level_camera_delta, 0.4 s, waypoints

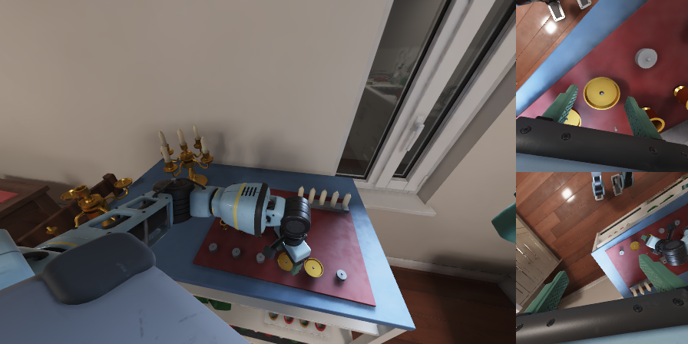R 250 110 53, 0 100 0, -86 0 50, 110. L 92 540 275, 0 100 0, -43 0 90, 74. Base. Head 30 36. Camera 589, 0 59 80, 100 0 0

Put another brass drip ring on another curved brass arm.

R500500500 L501523500500500500500 B500500500
